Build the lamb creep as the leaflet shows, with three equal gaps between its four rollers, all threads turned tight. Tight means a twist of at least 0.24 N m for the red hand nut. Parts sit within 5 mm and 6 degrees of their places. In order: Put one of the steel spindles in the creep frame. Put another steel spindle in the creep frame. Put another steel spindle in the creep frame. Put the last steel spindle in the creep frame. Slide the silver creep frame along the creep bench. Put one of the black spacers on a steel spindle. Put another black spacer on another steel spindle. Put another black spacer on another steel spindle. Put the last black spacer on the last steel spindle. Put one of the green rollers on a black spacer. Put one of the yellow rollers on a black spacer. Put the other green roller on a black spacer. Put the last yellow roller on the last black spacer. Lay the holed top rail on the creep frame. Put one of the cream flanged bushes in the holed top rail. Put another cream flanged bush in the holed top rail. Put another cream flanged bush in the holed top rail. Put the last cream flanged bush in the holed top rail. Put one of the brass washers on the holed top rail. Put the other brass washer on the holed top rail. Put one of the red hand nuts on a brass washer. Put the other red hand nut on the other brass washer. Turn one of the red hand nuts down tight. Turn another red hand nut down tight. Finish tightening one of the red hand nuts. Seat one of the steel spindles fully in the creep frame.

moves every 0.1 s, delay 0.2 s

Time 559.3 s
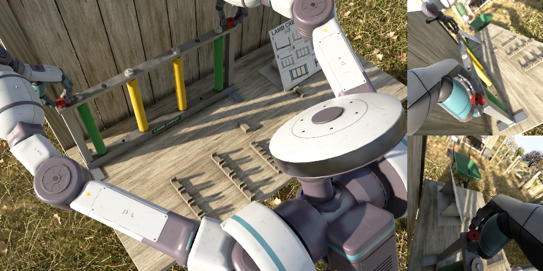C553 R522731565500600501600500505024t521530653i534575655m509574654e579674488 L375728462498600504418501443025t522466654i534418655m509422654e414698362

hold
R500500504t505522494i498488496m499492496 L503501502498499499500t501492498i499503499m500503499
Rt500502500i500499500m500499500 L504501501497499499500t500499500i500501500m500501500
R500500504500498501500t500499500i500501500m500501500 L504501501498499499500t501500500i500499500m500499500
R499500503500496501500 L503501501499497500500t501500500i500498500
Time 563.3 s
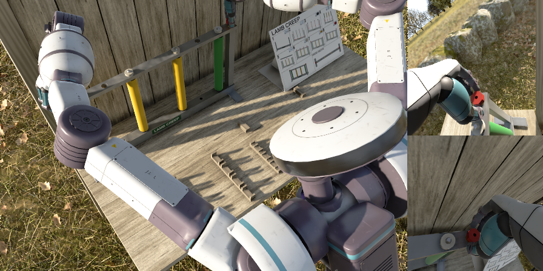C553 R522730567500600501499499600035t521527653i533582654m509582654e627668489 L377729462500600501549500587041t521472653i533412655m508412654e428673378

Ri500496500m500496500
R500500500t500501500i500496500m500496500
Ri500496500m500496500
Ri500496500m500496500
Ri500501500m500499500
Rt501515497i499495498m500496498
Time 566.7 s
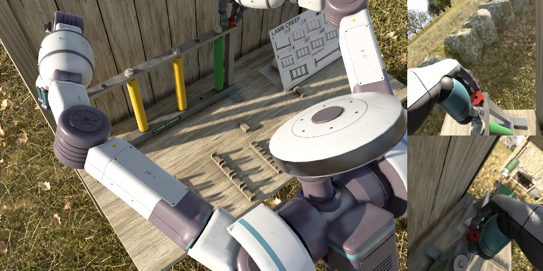C553 R522731566499600501575500566025t520530653i535576654m508575654e601666489 L377729462500600501549500587041t521472653i533412655m508412654e428673378

R500500501500505500500
R500500501500509500500
R500499501500512500500t507537487i496482493
R500499501500514500500
R500500501500515500500
R500499501500515499500
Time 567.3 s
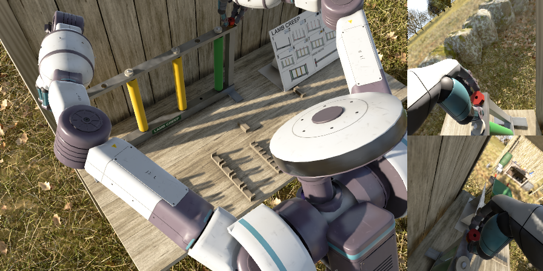C553 R522731566499600501585500552025t520530653i534576654m508575654e596668489 L377729462500600501549500587041t521472653i533412655m508412654e428673378

R500499501500515499500e479503498
R500500501500515500500
R500499501500515500500
R500499502500515500500
R500499502500515500500
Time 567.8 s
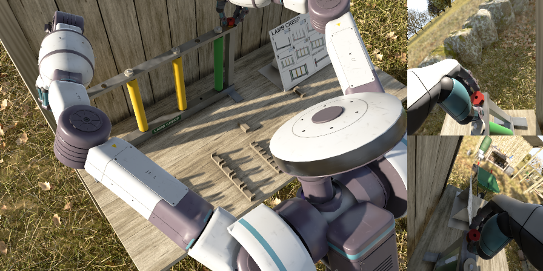C553 R522731566500600501596500528025t521531653i533576654m508575654e587670489 L377729462500600501549500587041t521472653i533412655m508412654e428673378

R501499501500515500500
R501499501500514500500
R501499502500509500500
hold
hold
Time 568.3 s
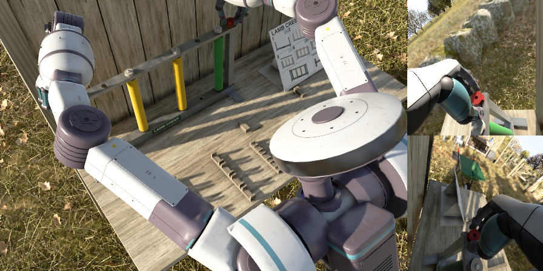C553 R522731565500600501600500505025t520531653i533576654m508575654e580674488 L377729462500600501549500587041t521472653i533412655m508412654e428673378

L500500500500501500500t500499500i500501500m501501500
L499500500t500495500i500505500m501505500
L499500499500502500500
L499500499500503500500t500496500i500505500m500505500
L499500499500507500500t500496500i501500500m500505500
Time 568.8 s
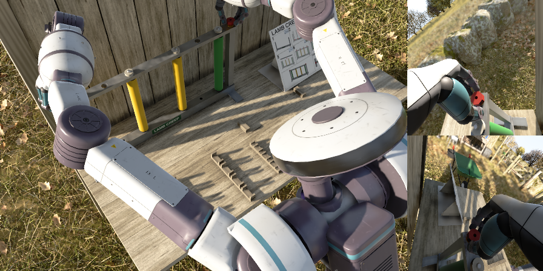C553 R522731565500600501600500505025t520531653i533576654m508575654e579674488 L377729462500600501551500586033t521469653i533415655m509415654e428673378

L500500500500513500500i500499500m500505500
L500500500500522500500t500501500m500505500
L499499500500530500500t500501500i500501500m499500500e487487468
L499499501501537500500t501489498i499507499m499505498
L499500501501542500500t502476493i499512497m499510495e482490455
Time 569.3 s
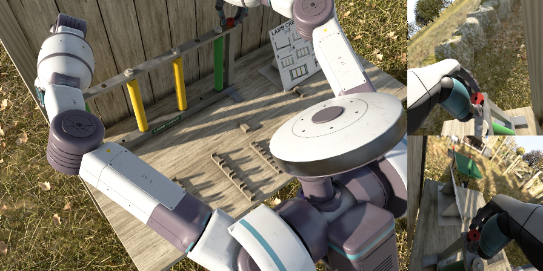C553 R522731565500600501600500505025t520531653i533576654m508575654e579674488 L376729461500600500570500571029t522467653i533415655m509421655e423670369

L499500501501544500500t503468489i498516495m500515493
L499500502501544500500t502473491i498513496m500513495e483498453
L499499503501545500500t502470490i498514496m500514494
L499499503501545500500
R500499502 L500499504501545499500e486512458
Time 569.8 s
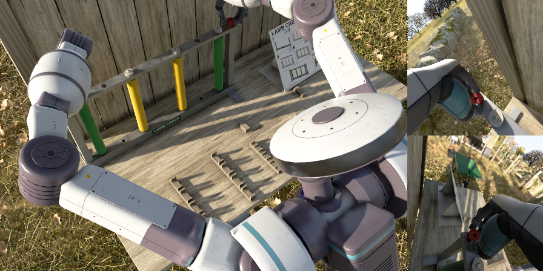C553 R522731565500600501600500505025t521531653i533576654m508575654e579675488 L376730461500600499600500504024t523465653i533418654m508421654e415667345

L500499504501543499500t499470489e489512464
R500501501 L500501501500493500500
hold
hold
R502501502i497480493m500486494
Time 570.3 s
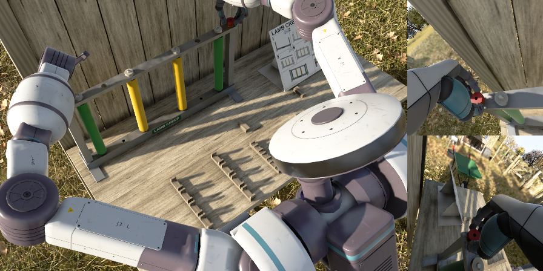C553 R522731565500600501600500505025t522531653i533577654m508575653e580674488 L376730461499600499595500469024t520464653i534419654m508421654e412670338

hold
hold
L500500501500499500500
hold
Lt505472490i497514496m500515494
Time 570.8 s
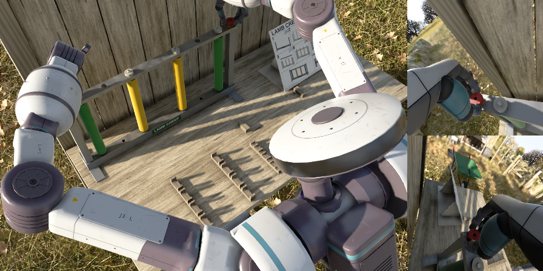C553 R522731565500600501600500505025t522531653i533577655m508575654e580674488 L376730461499600499595500470024t519464652i534419654m508421654e412670338

hold
Rt504536487i497480492 Lt506469489i497515495m500516493
L498501501500501499500t506468488i497516495m499517493
L496501502501504499500t506467488
L496502502501508499500t506467487
L497502501501512499500
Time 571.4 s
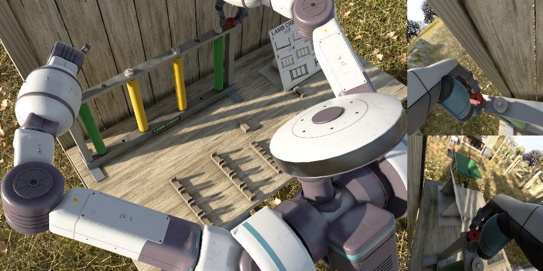C553 R522731565500600501600500505025t522530653i533576654m508574654e580675488 L376730461500600500594500466023t520465653i534420654m508422654e412670337

R500501502 L497502502500514500500
L497502502500515500500t504465487m501514494
L498501503500515500500e497505490
Rt503537488 L499501503501514500500
L499502504501511500500t498464487m500511495
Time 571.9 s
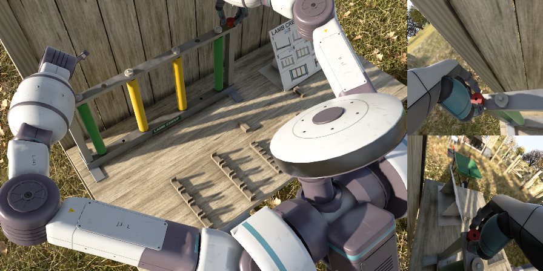C553 R522731565500600501600500505025t522530653i533577654m508574654e579675488 L375730461500600499585499447023t526466653i534419654m508424653e410673332

Rt502533490i498482494m500488495 L499502504501508500500
L500501504500507500500
Rt502528492i498485495m500491496 L500502504500506500500t495465486
Rt502532490i497483494m499489495 L500502505501506500500
Rt503535488i497481493m499487494 L500502504501506500500t494465486
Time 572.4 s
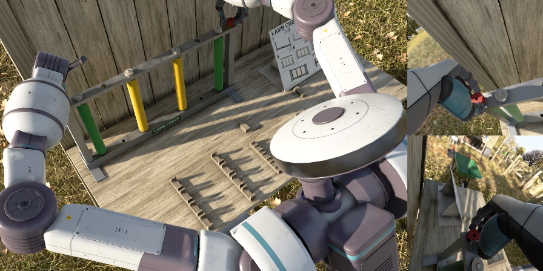C553 R522731565500600501600500505025t521530653i534576655m509575654e580675488 L375730461500600499576499435023t528465653i534419654m507425653e410675329

Rt503537487i497481492m499486493 L500502504501506500500e500499497
L500502504500506500500e500499499
L500501505500506500500t493465487
R500502502m499486494 L500501502500500500500
Lt492465487
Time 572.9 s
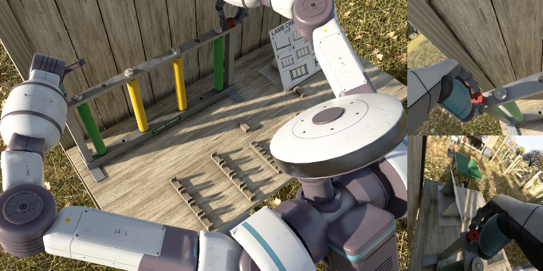C553 R522731565500600501600500505025t521530653i534576654m509574654e580675488 L375730461500600500571500430023t527465653i533419654m507425653e409675328

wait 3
R500502502t503532490i497484494m499488495 Lt492465487m501511495
R499502502500499500500t501514497i499493498m500495498
R498502502500498500500t500499500i501500500m501500500
R498502502500496500500i500501500m500501500 Lt491465486
R498502501500490500500t500499500
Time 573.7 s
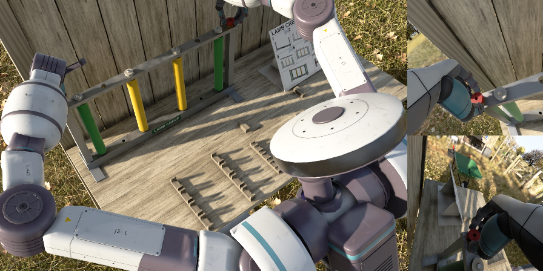C553 R522731565500600501600500506027t521529653i534577654m509576654e580674488 L375730461500600500573500432023t526465653i534418654m508424653e409675328

R498502501500482500500i499500500m500500499
R498502501500469500500t500498500i500501500m500501500e534484502
R499501501500459500500t500495500i500506500m500507500 Lt491466486
R499500500500454500500t500496500i499510499m500513500
R499501501500453501500t500499500i499510499m500513500e556489501
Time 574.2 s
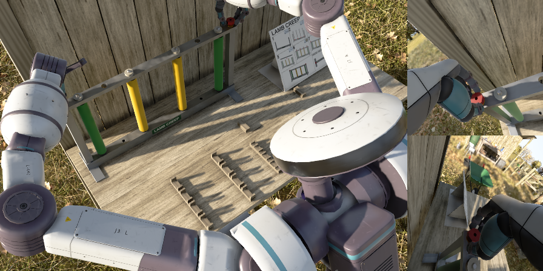C553 R522731565500600501589499546033t521527653i534582655m509579654e593669489 L376730461500600500573500432024t524465653i534418654m508423654e409675328

R500501501499453501500t501502500i499505500m500506500
R501500500499453501500i500500501m500500501e556499499 Lt490466486
R501501500500453501500t500502500m500498500
R501501501500456502500i500498500e551509498
R501500502500472502500t500501500m500499500
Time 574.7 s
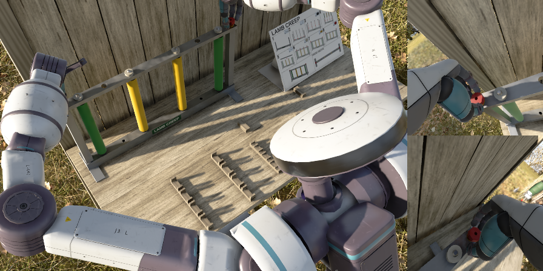C553 R521731565501600501524499597042t521527653i534589655m509589655e620667490 L376730461500600500573500432024t523465653i534418654m508423654e409675328

R500499502500489502500
R498501501
hold
hold
R500501501
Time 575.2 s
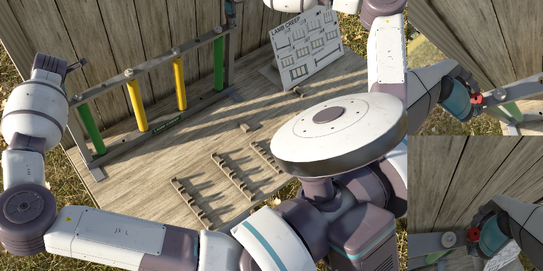C553 R521731565499600501498499600040t521527653i533588655m509588655e628669489 L376730461499600500573500432024t522465653i534419654m508423654e409675328

hold
R499502501
hold
hold
Lt490466486
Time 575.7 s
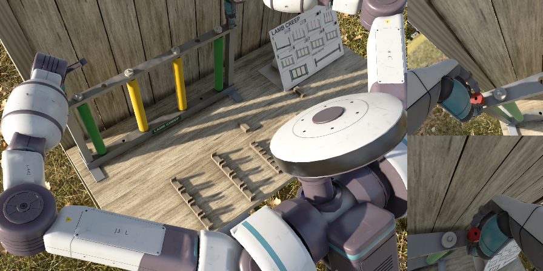C553 R521731565499600501499499600040t521527653i533588655m509588655e628669490 L376730461499600500573500432024t522465653i534419654m508423654e409675328

hold
Rt500503500i500497500m500496500
R499501502t500504500i500495500m500495500
R499501503t500504500m500495500
R499501503t500504500i500495500m500495500
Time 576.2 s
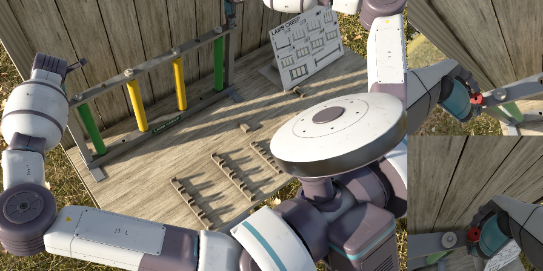C553 R521731566499600501499499600034t521530653i533584655m509584655e628669490 L376730461499600500573500432024t521465653i534419654m508423654e409675328

Rt500499500i500495500m500495500
Ri500495500m500495500
Ri500495500m500495500
Rt501507499i500497499m500497499
Rt502522495i499492497m500492496
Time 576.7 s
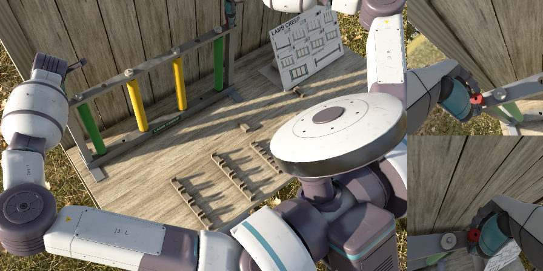C553 R521731566499600501499499600029t521529653i534579655m509579655e627669490 L376730461499600500573500432024t521465653i534419654m508422654e409675328

Rt503535489i498486495m499486493
R499500501t504537487i498484494m499484492
Rt503537487i497483494m499483492
R500500502500503500500i497483494
R500500501500507500500m499483493
R500500501500511499500
R500500501500514499500
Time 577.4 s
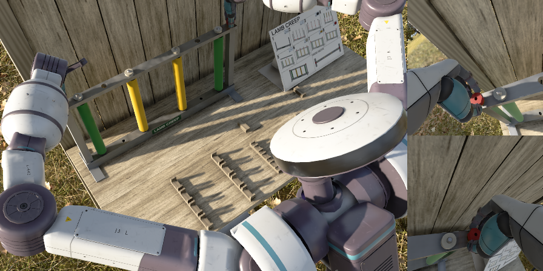C553 R521731566499600501503499600025t521533653i534577654m509578654e626669490 L376730461499600500573500432024t520465653i534419654m508422654e409675328

R500500501500515500500
R500500501500514500500e484494500
R500500501500514499500
R500500501500515499500
R500500501500515500500
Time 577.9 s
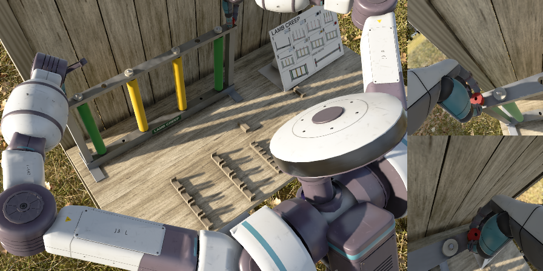C553 R521731566499600500528500596024t521533653i534577654m508578654e619667490 L376730461499600500573500432024t520465653i534419654m508422654e409675328

R501500501500514500500
R501500501500514499500
R500500501500515499500
R500500501500515499500e481497499 Lt493466486i497517494m501512495
R501500501500514500500
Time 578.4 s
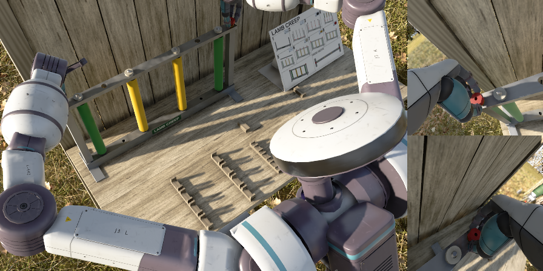C553 R521731566499600501549500587024t520533653i534577654m508578654e611667490 L376730461499600500573500432024t520465653i534419654m508422654e409675328

R501500501500514500500t506537487
R501500501500515499500
R501500501500515499500
R500500501500511499500
R501500501500506500500
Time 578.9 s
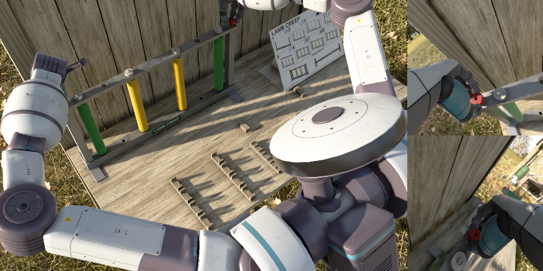C553 R522731566499600501572500569024t521532653i534577654m508578654e602668490 L376730461499600500573500432024t521465653i534419654m508423654e409675328

hold
hold
R500500501500502499500
R500500501500505499500
R500500501500509500500
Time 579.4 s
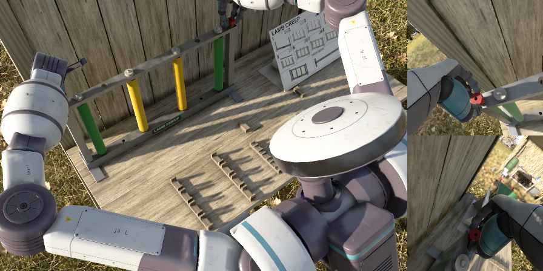C553 R522731566499600501577500564024t521532653i534577654m508577654e600668490 L376730461499600500573500432024t521465653i534419654m508422654e409675328

R501500501500512500500e487501499
R501500501500514500500
R501500501500514499500
R501500501500514499500
R501500500500515500500
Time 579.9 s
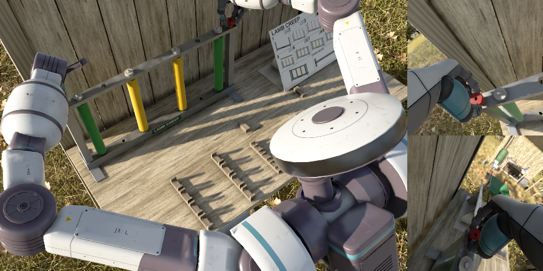C553 R522731566499600501588500547024t521532653i534577654m508577654e594669490 L376730461499600500573500432024t521465653i534419654m508423654e409675328

R501500500500515500500
R501500500500515499500e481504498
R501500500500514499500
R500500500500514500500 Lt494465487m501511496
R501500501500515500500
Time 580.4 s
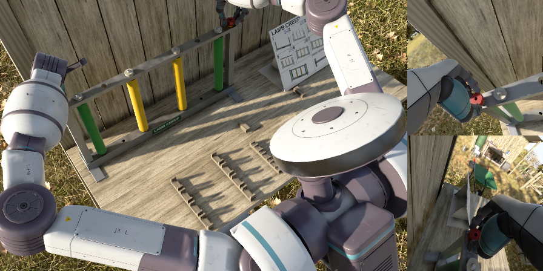C553 R522732566500600501597500523024t521532653i534577654m508577654e585672489 L376730461499600500573500432024t520465653i534419654m508423654e409675328

R501500500500514499500
R501500500500509499500
hold
hold
R500500501t504529491i498488496m500488495
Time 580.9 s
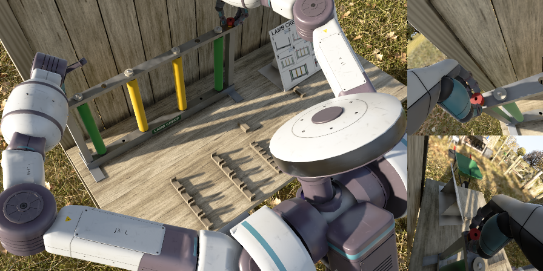C553 R522732566500600501600500504024t521532653i534577654m508577654e579675488 L376730461499600500573500432024t521465653i534419654m508423654e409675328

R500500501500499500500t501510498i499496499m500496498
R499500501500498500500t500499500i500501500m499500500
R499500501500496500500m499500500
R498500500500490500500i500501500m500501500e509491500
R498500500500481500500t500500499
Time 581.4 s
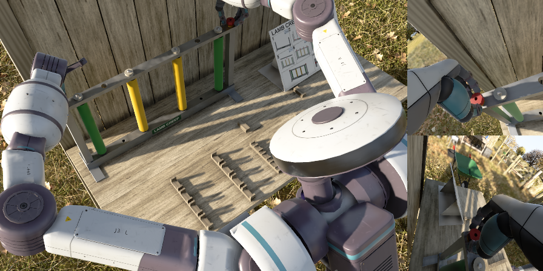C553 R522731566500600501600500506028t521530653i534578654m508579655e580675488 L376730461499600500573500432024t521465653i534419654m508422654e409675328

R499500500500469500500t500498500i500503500m501503500
R500501501500459500500t500494500i500507500m501508500e547482503
R500501500500454500500i500509499m501510499
R500500500500453501500t500498500i500507500m500506500
R499500500499452501500t500502500i500503500m500502500e557494500
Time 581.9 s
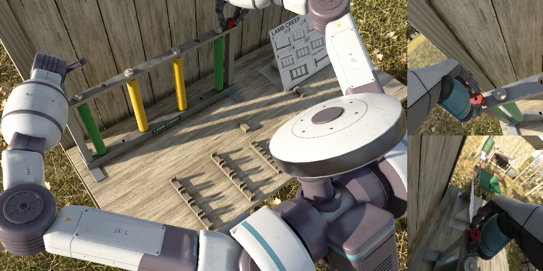C553 R522731566500600501585499553037t521527653i534584654m509585655e598667490 L376730461499600499573500432024t521465653i534419654m508422654e409675328

R500500500499452501500i500500501 Lt495465486
R500501500500453501500e555504498
R500501500500456502500
R500500501500472502500
R500500501500489502500
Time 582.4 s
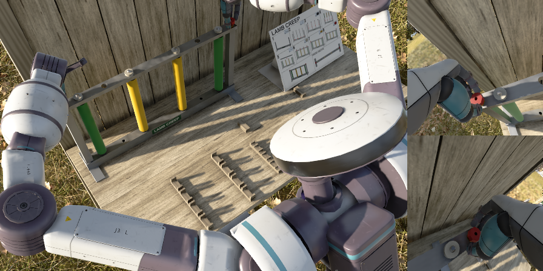C553 R521731565501600501509499600041t522527653i534588655m509589655e624668490 L376730461499600500573500432024t521465653i534419654m508422654e409675328

R498501501500498501500
hold
Rt500501500i500497500m500498500
Rt500504500i500494500m500495500
R500501502i500494500m500495500
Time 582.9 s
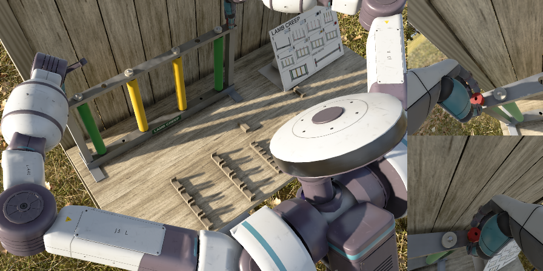C553 R521731565500600501499499600040t522528653i534588655m509588655e628669490 L376730461499600500573500432024t521465653i534419654m508422654e409675328

R499500503499499500500t500504500i500494500m500495500
R499500503t500504500i500494500m500495500
R499501502500500500500t500499500i500494500m500495500
Ri500494500m500495500
Ri500499500m500495500
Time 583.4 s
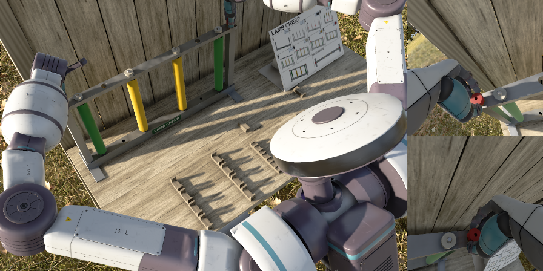C553 R521731566500600500498500600029t522530653i534579655m509580655e627670490 L376730461499600500573500432024t521465653i534419654m508422654e409675328

Rt500509499i499495499m500497499
Rt502524494i498489496m500492496
Rt503536488i497482493m499486493
Rt503530490i497485494m499488494
R500500501t502526492i498487495m499489495
R500499501
Rt503528492i498485495
Rt503531490i497484494m500487494
Rt503535488i496482493m499485493 Lt496465486
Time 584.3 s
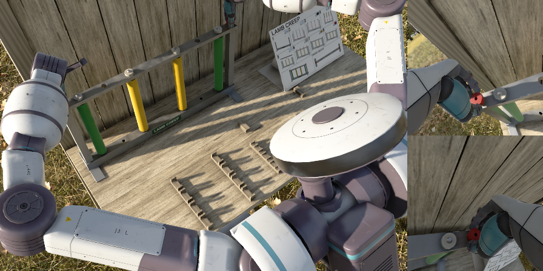C553 R521731566500600500498500600025t522532653i535577655m508578654e627670490 L376730461499600500573500432024t521465653i534419654m508422654e409675328

Rt504536487i496481493
Rm499485493
R500499501500501500500
R500499501500503500500
R500499501500507500500e493494499
R500499501500511500500
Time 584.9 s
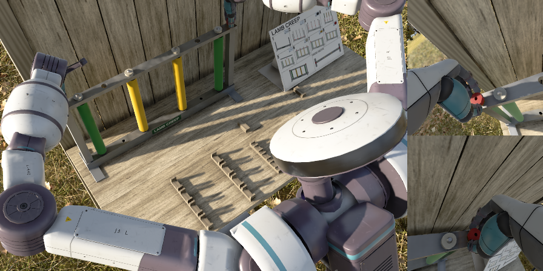C553 R521731566499600500501500600024t521533653i534577655m508577654e627670490 L376730461499600500573500432024t521465653i534419654m508422654e409675328

R500499501500513500500
R500499501500514499500
R500499501500515499500
R500499501500515499500
R500499501500515500500
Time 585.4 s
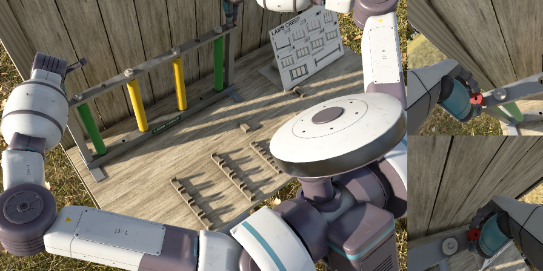C553 R521731566499600500525500597024t521533653i534577655m508577653e621668490 L376730461499600500573500432024t521465653i534419654m508422654e409675328

R501499501500515500500e483495500
R501499501500515500500
R500499501501514499500
R501499501500514499500
R501499501500515499500
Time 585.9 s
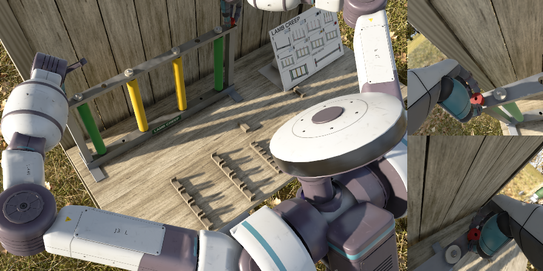C553 R521731566499600501547500588024t520533653i534577655m508577653e613667490 L376730461499600500573500432024t521465653i534419654m508422654e409675328

R501499501500515499500
R501499501500515499500e481498499
R501499501500515500500
R501499501500515500500
R501499501500511499500
